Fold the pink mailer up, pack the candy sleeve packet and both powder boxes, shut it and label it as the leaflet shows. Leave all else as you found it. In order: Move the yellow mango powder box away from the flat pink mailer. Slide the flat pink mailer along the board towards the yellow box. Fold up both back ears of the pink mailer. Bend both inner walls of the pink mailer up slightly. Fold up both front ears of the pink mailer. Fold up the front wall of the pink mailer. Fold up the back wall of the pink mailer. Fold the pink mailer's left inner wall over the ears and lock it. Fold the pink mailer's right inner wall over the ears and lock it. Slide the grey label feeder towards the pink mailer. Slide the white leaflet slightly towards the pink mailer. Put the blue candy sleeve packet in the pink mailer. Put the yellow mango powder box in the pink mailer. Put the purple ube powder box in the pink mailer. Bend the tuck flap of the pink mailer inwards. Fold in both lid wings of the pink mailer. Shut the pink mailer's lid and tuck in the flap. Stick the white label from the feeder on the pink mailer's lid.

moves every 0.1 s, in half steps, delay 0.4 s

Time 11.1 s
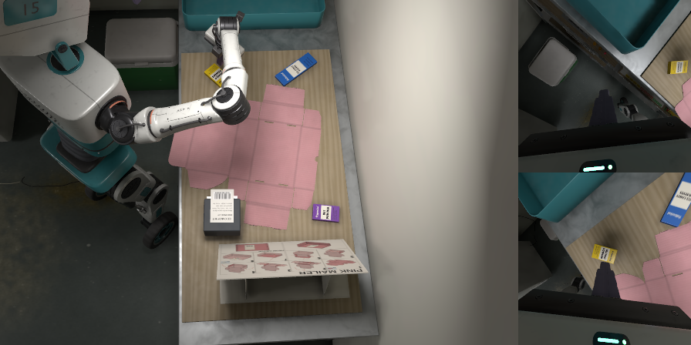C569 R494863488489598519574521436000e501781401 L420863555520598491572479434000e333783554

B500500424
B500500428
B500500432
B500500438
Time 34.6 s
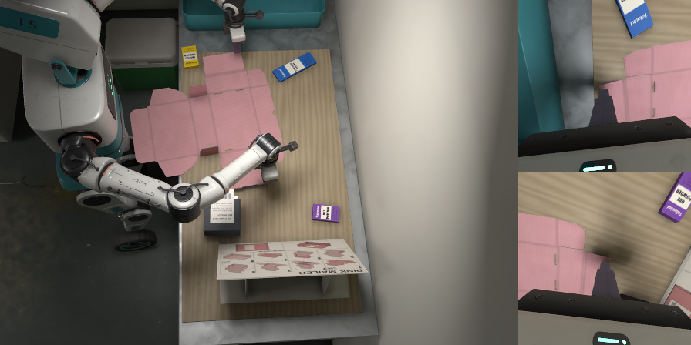C569 R532886393503600500518500402000e471804345 L509886517503600501518500402000e437798543

R501524507 L505524493
R500508503
R500502500501500499500 L500502500
hold
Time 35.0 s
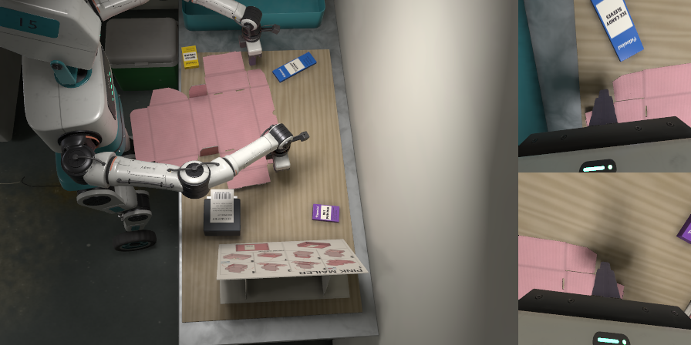C569 R541897404504600500518500402000e476812364 L522897511504600501518500402000e448808527

hold
R500502506 L502502493
R501502513 L504502486
R499502520 L505502479
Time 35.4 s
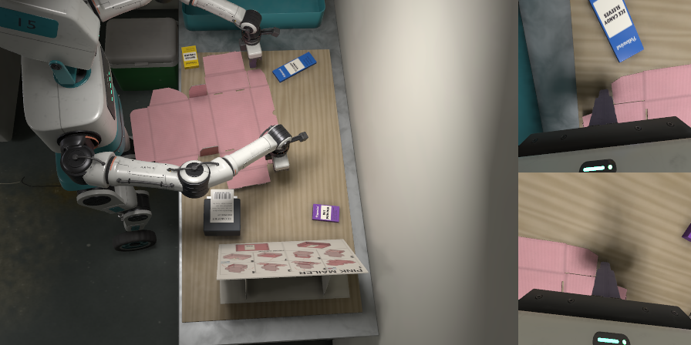C569 R541898405505600501518500402000e476813365 L522898510505600501518500402000e448810526

R498502518 L505502482
R498502513 L504502486
R498500510 L503500489
R498490510 L503490489
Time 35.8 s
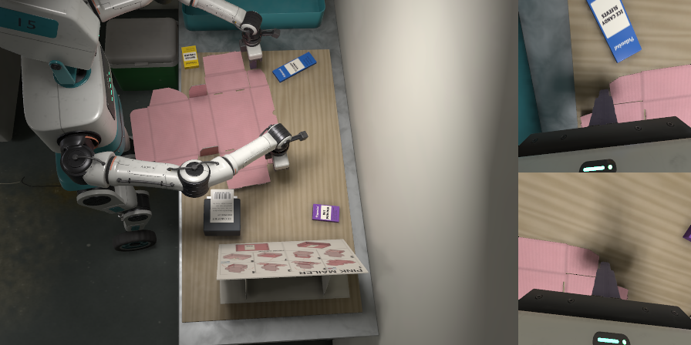C569 R541898406505600501518500402000e476813365 L522898508505600501518500402000e449810525

R499476511 L504476486
R498464515 L504464483
R496462520e500474503 L502460479e501488501
R494460527 L506460473e499474493
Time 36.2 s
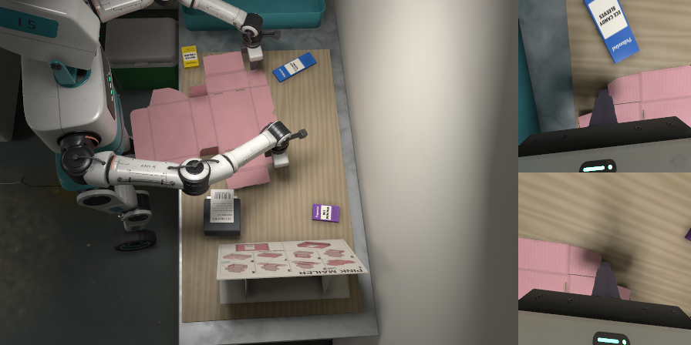C569 R541898407505600500517499402000e476813367 L522898508504600502519501402000e449810524

R493460534 L506462468e504474486
R491464541 L508462458e502476482
R491470546 L506470454e508488479
R491486549 L508488449e507498475
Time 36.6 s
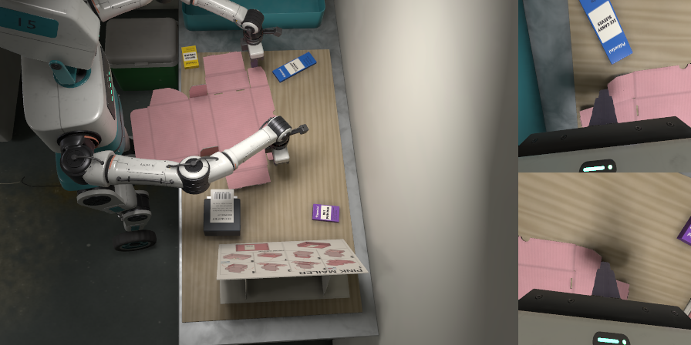C569 R541891408505600500517499402000e476809366 L523891506504600502519501402000e449807524

R490504552504498502500 L509504451496502498500
R490508555513500502500 L512504448486502496500
R490500560525500504500 L511500441475502496500
R490506563532498506500 L510506437468500494500
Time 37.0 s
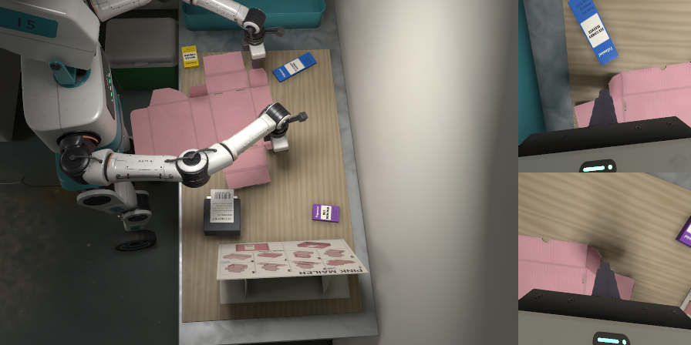C569 R539882416506600500518499402000e477805370 L524883498505600502518501402000e450802520

R491518562536498507500 L513518437464500493500
R490530555535498506500 L511530444466502493500
R491540546528498504500 L509538454472502496500
R493548536518498502500 L505546463482502498500
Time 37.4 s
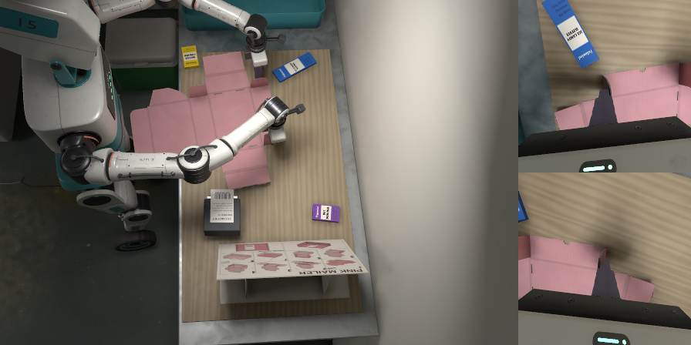C569 R537884428503599513518512402000e477807373 L526884486507599489517488402000e451804517

R496550525510500502500 L504550475490500498500
R498532513 L502532487496500498500
hold
L500510497
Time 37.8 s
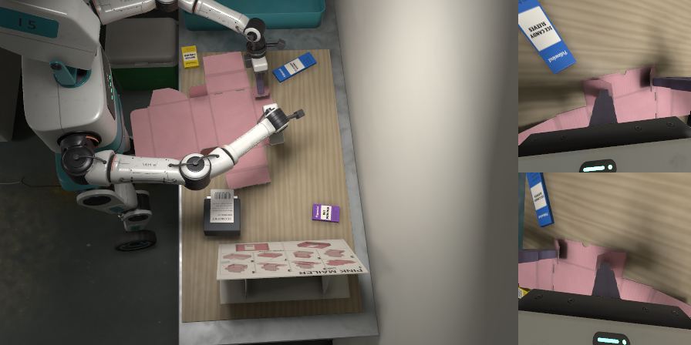C569 R535891439498594535519535408000e477815371 L528891475511594467515465407000e451812520

R499504501500504503500 L500504500500496503500
R502478490497530511500 L498478510499470511500
R504450475491558519500 L496450525502442523500
R508440455479570519500 L492440548514430525500
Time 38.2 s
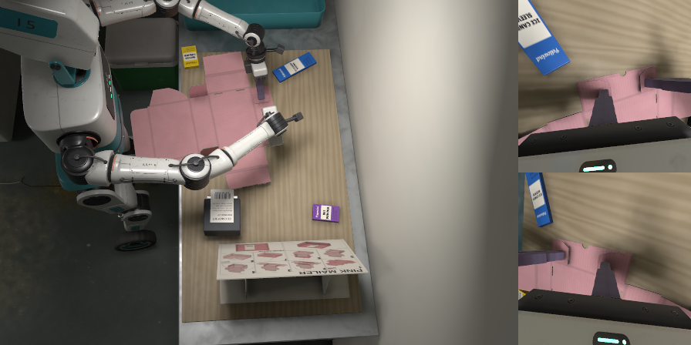C569 R535895441498593538518537409000e476819372 L529895473512593464515463408000e451817519

R509452441468572515500 L489452559524428524500
R511472438467572511500 L489474562527426521500
R511490438469574507500 L489490562527426518500
R510508440474576504500e499476514 L490506558523424514500
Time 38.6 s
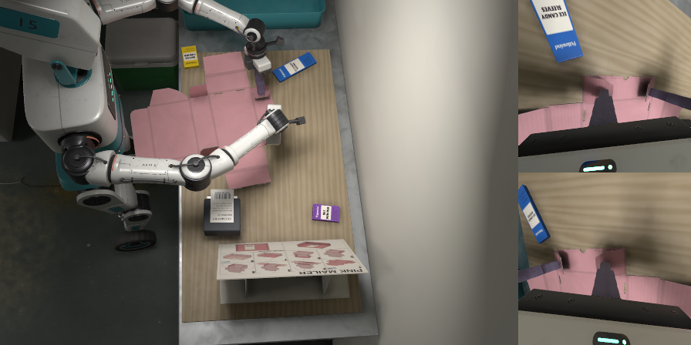C569 R535888438500594533488533406000e477815370 L528889477511594469544467417000e451812521

R508516449482572501500 L492516551518428508500e504488483
R506512471490546501500 L494514532508454503500
R502504490 L498504510503484500500
hold
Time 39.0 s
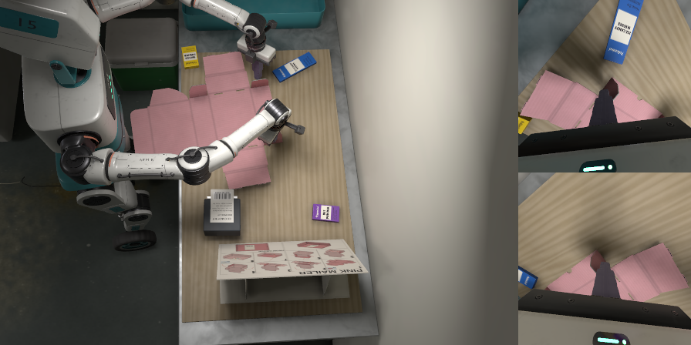C569 R538884425504600509438510422000e477806372 L526884490507600493586491449000e451803519

R500502500500500500500
hold
R494500500500504500500 L501496501500496500540
R459502499504520504500 L500476506499472499540
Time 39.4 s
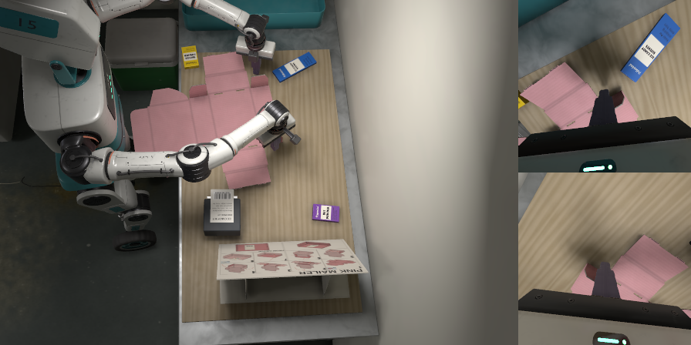C569 R538886419505600501419505442000e477804373 L525886495505600501597495475000e451801517

R424504499509538510500 L498454507497450497540
R409508504514544512500 L497444506497444497540
R415510520515538511500 L499452499496450498540
R434516555519520509500 L505474485497470500540
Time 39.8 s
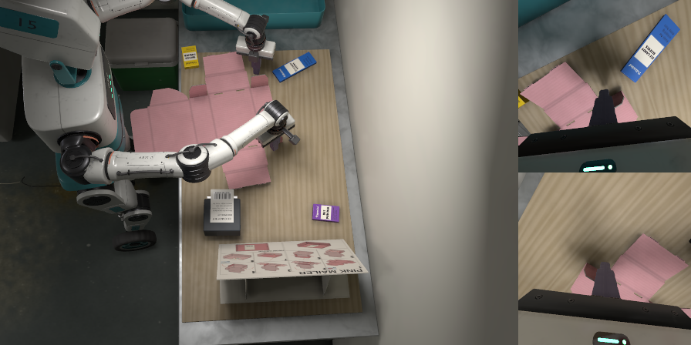C569 R537886419505600501417505445000e477804373 L525885496505600501598495478000e451801517

R453520591522500507500 L510494469500490500536
R459524607522492504500 L513502461
R463524602522490504500 L513506464
R472524574518494502500 L508524474
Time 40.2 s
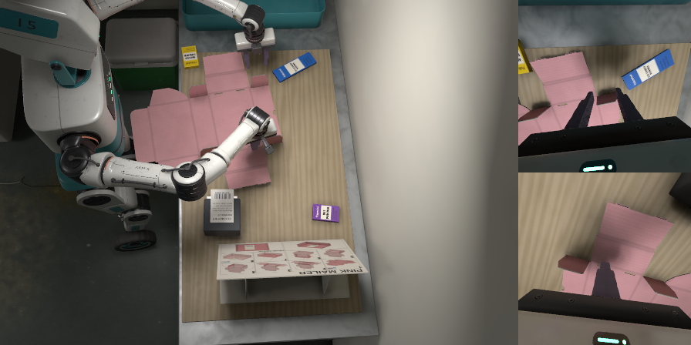C569 R519888422499599511404502471000e474800359 L524874496507600501598493517063e449794519

R485528543511496501500 L504546483
R495532521 L502564493
R498532507 L499568499
R500524500 L499546501
